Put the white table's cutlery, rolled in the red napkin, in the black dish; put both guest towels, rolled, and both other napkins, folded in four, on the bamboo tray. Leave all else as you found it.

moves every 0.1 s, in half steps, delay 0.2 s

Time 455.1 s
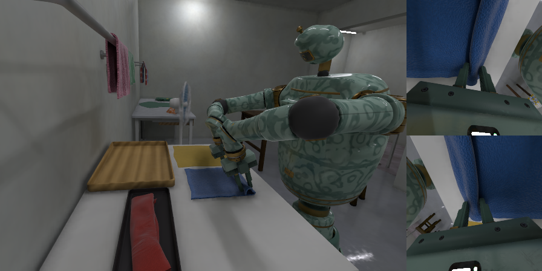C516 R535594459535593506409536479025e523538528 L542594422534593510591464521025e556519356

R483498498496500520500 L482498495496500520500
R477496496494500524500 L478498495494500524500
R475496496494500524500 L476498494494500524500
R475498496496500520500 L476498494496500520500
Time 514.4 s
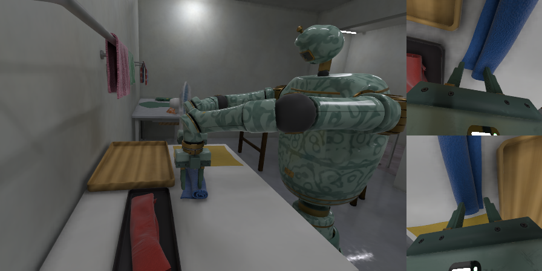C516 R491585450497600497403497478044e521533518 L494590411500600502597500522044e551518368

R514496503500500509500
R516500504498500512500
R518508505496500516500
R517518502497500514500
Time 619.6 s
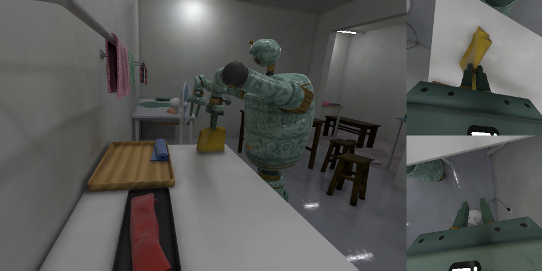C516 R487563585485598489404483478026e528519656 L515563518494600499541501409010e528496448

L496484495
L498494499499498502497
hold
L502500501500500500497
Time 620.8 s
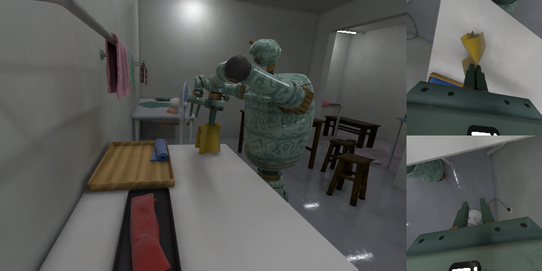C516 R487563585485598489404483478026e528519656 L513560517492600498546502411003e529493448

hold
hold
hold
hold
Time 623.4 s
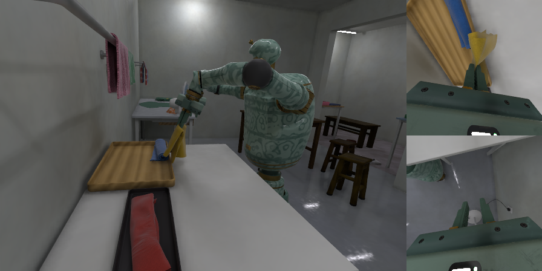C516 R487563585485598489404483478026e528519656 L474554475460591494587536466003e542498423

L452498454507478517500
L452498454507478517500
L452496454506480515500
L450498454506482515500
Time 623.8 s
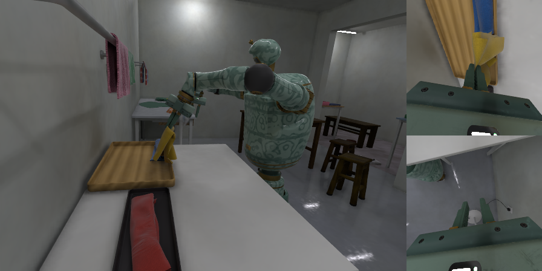C516 R487563585485598489404483478026e528519656 L463554465451587491587547483003e543501421

L450500459507482517500
L448502462507486517500
L444502465504488518500
L443506467504490518500
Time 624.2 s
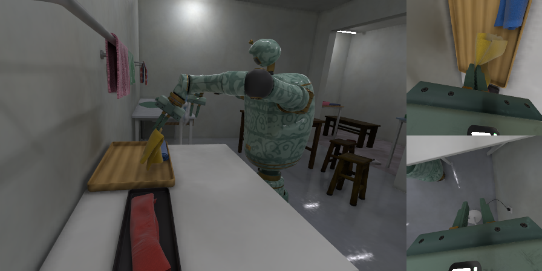C516 R487563585485598489404483478026e528519656 L451554455443581488582557497003e542506421

L442504468506490519500
L442504468506490519500
L445506468504490518500
L444504469504490518500
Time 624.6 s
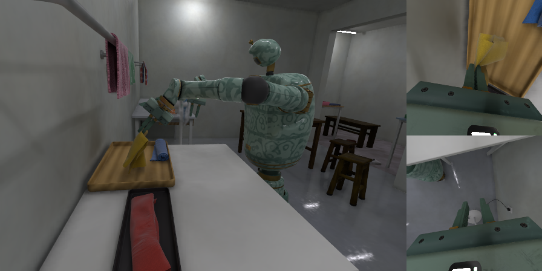C516 R487563585485598489404483478026e528519656 L438555448434574486574567506003e539511423

L444504469506492519500
L454504475506494515500e485512519
L469502481503494511500
L484498491
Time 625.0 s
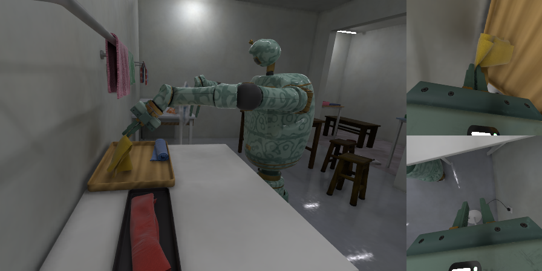C516 R487563585485598489404483478026e528519656 L427557441427566484565575513003e536515427

hold
hold
hold
hold
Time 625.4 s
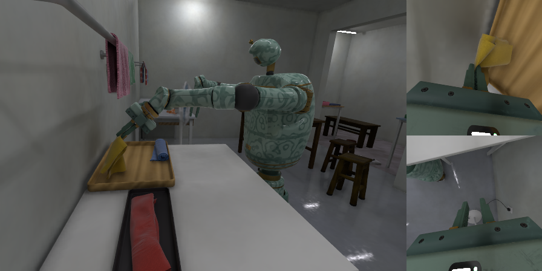C516 R487563585485598489404483478026e528519656 L424557440426565483563576514003e535516428

hold
hold
hold
hold
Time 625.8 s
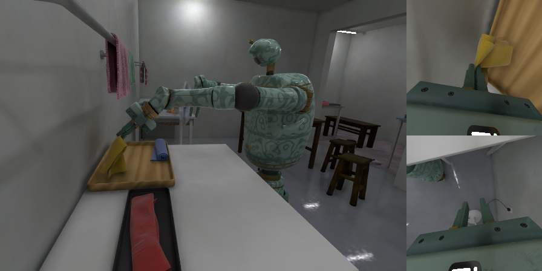C516 R487563585485598489404483478026e528519656 L424557440426565483563576514003e535516428

hold
hold
hold
hold
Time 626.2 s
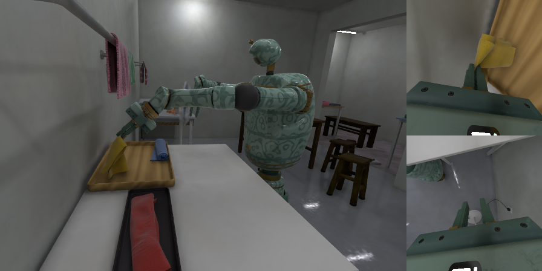C516 R487563585485598489404483478026e528519656 L424557440426565483563576514003e535516428

hold
hold
hold
hold
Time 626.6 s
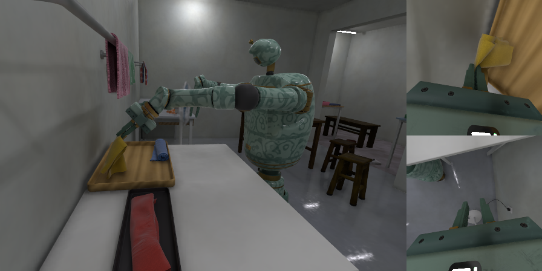C516 R487563585485598489404483478026e528519656 L424557440426565483563576514003e535516428

hold
hold
hold
hold
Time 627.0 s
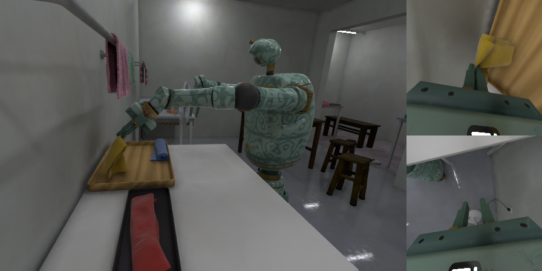C516 R487563585485598489404483478026e528519656 L424557440426565483563576514003e535516428

hold
hold
hold
hold
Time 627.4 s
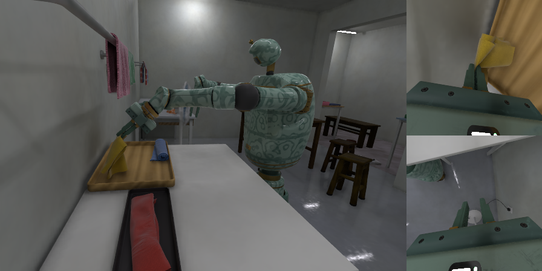C516 R487563585485598489404483478026e528519656 L424557440426565483563576514003e535516428

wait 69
L494500499500500504500
L486502497498500508500
L476502494496500511500
L470504493497500514500
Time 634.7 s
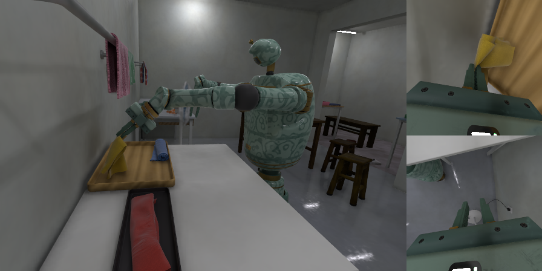C516 R487563585485598489404483478026e528519656 L423557439424563483561578514003e534517429

L473510492497500514500
L483514493499500511500
L496522498
R502498501 L508526502500500500500
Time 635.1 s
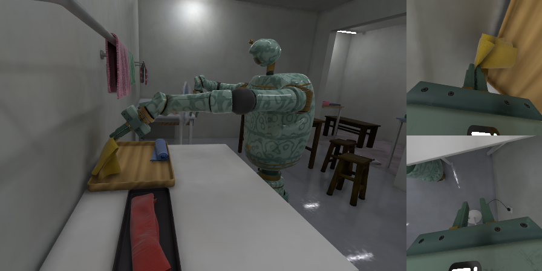C516 R487563585485598489404483478026e528519656 L417559438419556482554583513003e532520432

L517528502500500496500
L523528504501500494500
L525526504502500492500
L527526505501500489500
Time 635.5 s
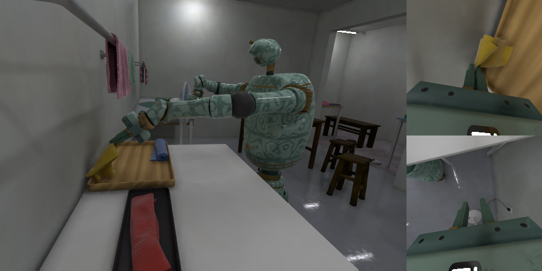C516 R487563586485598489404483478026e528519656 L419565438419556482555583513003e534523430

L527526505501500489500
L526526507503500490500
L528526506504500489500
L529526505502500488500
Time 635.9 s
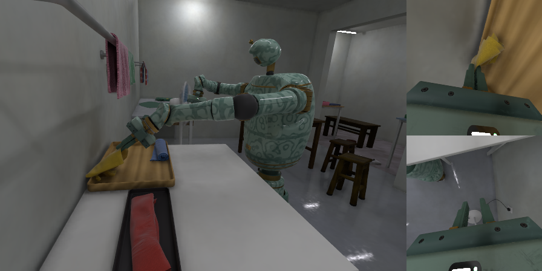C516 R487563586485598489404483478026e528519656 L425571439424562482560578514003e535524428

L528526506502500488500
L528526506503500486500
L528526506503500486500
L528526506502500488500e503496495
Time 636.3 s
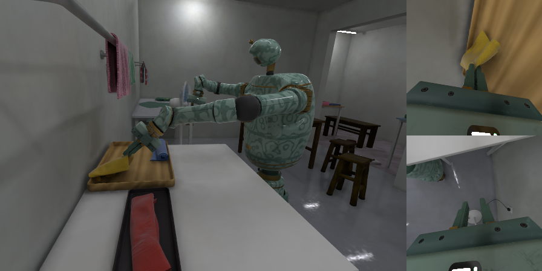C516 R487563586485598489404483478026e528519656 L431577441429569484567572515003e537525426

L528524506502500488500
L528522506504500489500
L525520504503500490500
L517514502502500492500
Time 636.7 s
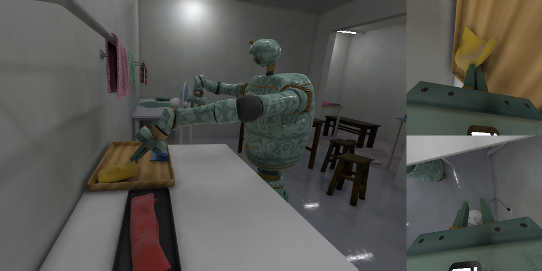C516 R487563586485598489404483478026e528519656 L437582442436576486574565517003e538524424

L508506502
hold
hold
hold
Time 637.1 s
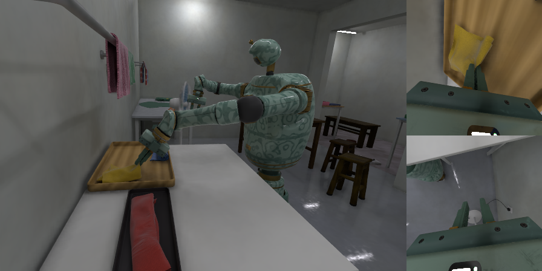C516 R487563586485598489404483478026e528519656 L440585443440579487577562518003e538525424

L504502500501500498500
L509506500500500496500
L512510502501500494500
L516512504502500492500
L519514503503500490500
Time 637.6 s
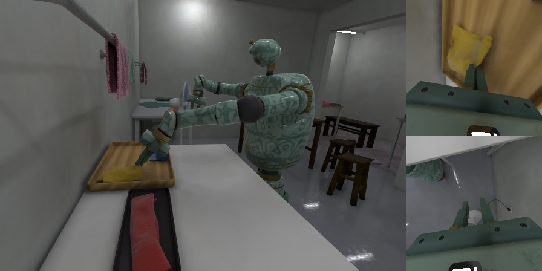C516 R487563586485598489404483478026e528519656 L441586443442580487578560518003e538525424

L519514503501500489500
L519514503501500489500
L518514505503500490500
L516510504503500490500
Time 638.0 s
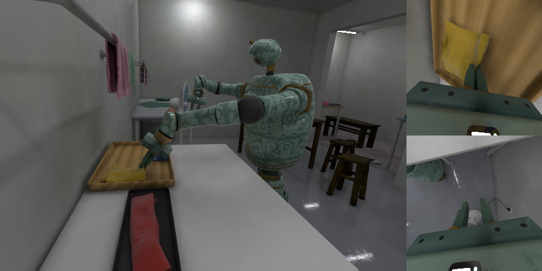C516 R487563585485598489404483478026e528519656 L444590444448584488582554519003e538525424

L512506502502500492500
L506502501
hold
hold
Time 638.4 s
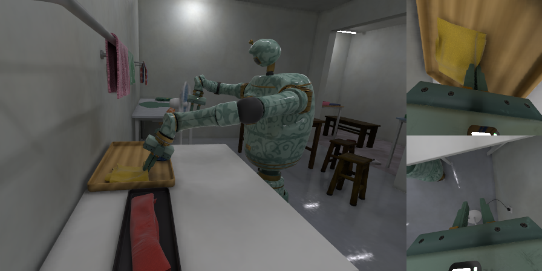C516 R487563586485598489404483478026e528519656 L447592444453588490585548520003e538526424

L503498499500500500523
L504494500499500497500
L508490502
L511484504501500498500
L514480503
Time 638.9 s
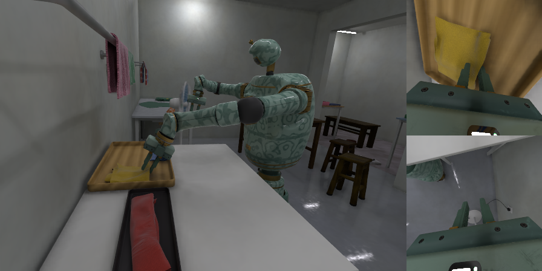C516 R487563585485598489404483478026e528519656 L448591444454588489586547519026e539525423

L514476503
L516472504499500502500
L519464506499500506500
L523458508500500509500
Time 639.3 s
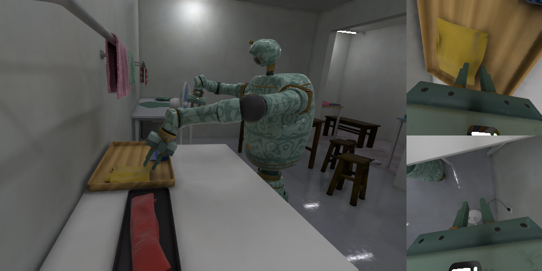C516 R487563585485598489404483478026e528519656 L451587445454588490586547520026e541522421

L525452509499500511500e521470477
L526450507497500510500
L525452509497500510500
L520460509497500510500
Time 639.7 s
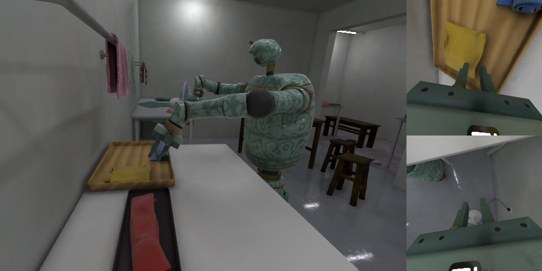C516 R487563585485598489404483478026e528520656 L456577447448585489582553519026e546516415

L515470506499500506500
L508486502501500503500
L503496499
hold
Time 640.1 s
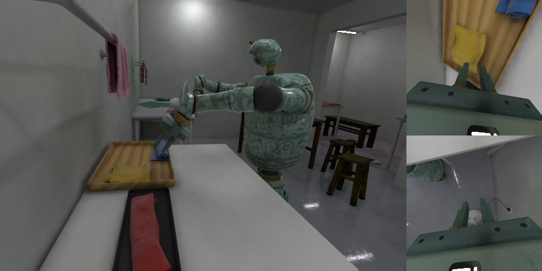C516 R488563586485598489404483478026e528519656 L460570448443581487579558518026e549514413

hold
R492496489498500508514 L501494503499500506514
R484494475498500517500 L502488505498500512500
R476490460496500525500 L502484508497502519500
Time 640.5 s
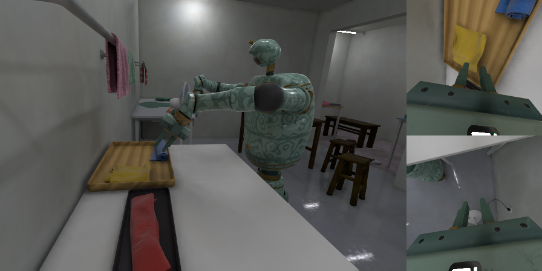C516 R487562585483598489404481478026e528520656 L460569449442580487578560518031e549514413

R469486449493500530500 L503480511496502525500
R466484445492500535500 L505476512495502527500
R464484444492500536500 L505476512495502527500
R464482444492500536500 L503476511495500527500
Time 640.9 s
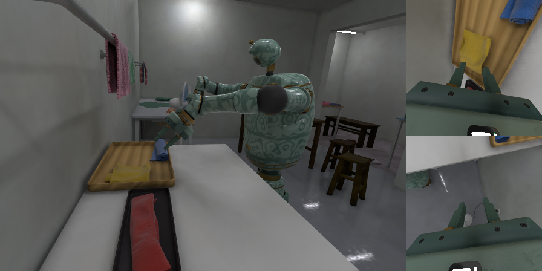C516 R480560574463591485411460480040e522521652 L460565451429569485567573515040e552515410

R465482447492500535500 L503476511495500527500
R466482445492500535500 L504476514495502527500
R466482445492500536500 L504474514495502527500
R468482446492500536500 L503476511497502526500
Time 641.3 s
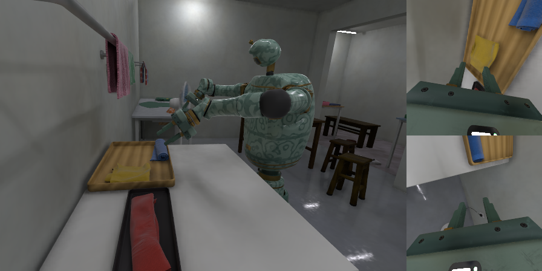C516 R473556562440578480424437483040e515524645 L461560453417553483551585511040e554518409

R467480448492498535500 L500474512496502528500e504512497
R465478447492498535500 L494472511495502527500
R464478449492500535500 L488472509495502527500
R463478450492500536500 L486472508494502528500
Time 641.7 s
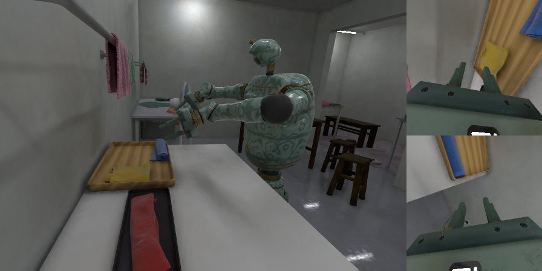C516 R465552550423558475443419487040e509529636 L461554455408534483534594508040e555521408

R465476451492500536500 L485472508494502528500
R465476451494500536500 L483470507495502527500
R465476451494500536500 L483470507493502526500
R465476451492500535500 L483470507494502528500
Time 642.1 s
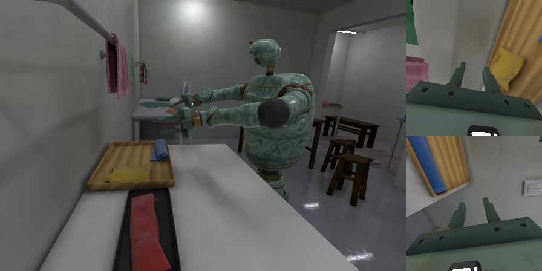C516 R457547539410535472466406492040e504536627 L457548457402514483514599503040e553525410

R467476452492500536500 L483470507494502528500e487510511
R468476451492500536500 L485470508495502527500
R468476451492500535500 L486468508495502527500
R470476451494500536500e486504451 L487470507494500528500
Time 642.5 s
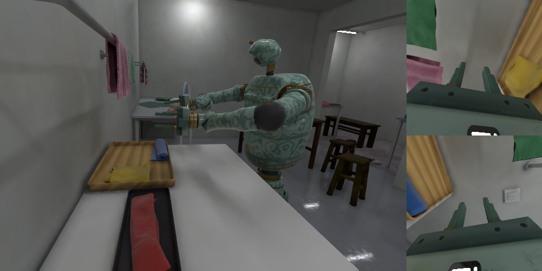C516 R450542528405508471492400499040e501540617 L453542458402493484493600498040e551528412

R469474453494500536500 L485470508494500528500
R465472456492500535500 L480470507495502527500
R460470456492500535500 L475468504493502526500
R458470459492498535500 L470468500493500526500
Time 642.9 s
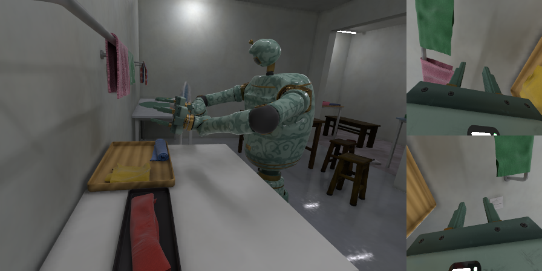C516 R443536518406482472518402504040e499542606 L449535460405472485473596494040e548531415

R455466462492498535500 L464468499495500527500
R451464464494500536500e492488439 L462468498495500527500e471504532
R453466465493502533500e493488433 L464470499495500527500e470502534
R462472473495500527500 L471474498495500522500
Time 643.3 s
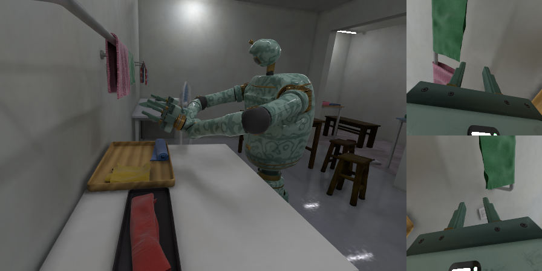C516 R433529509414456473543410510040e497541593 L441529459412454487455588490040e542533421

R474480481497500519500 L479482500497500514500
R486486492499500511500 L490488501498500508500
hold
hold
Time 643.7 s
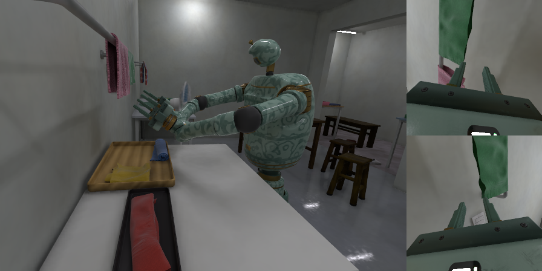C516 R427525504422443475556418513040e497540583 L436525459419443489444582487040e538533426

hold
R500498500
hold
R501496498 L500494500
R499490497 L497488501
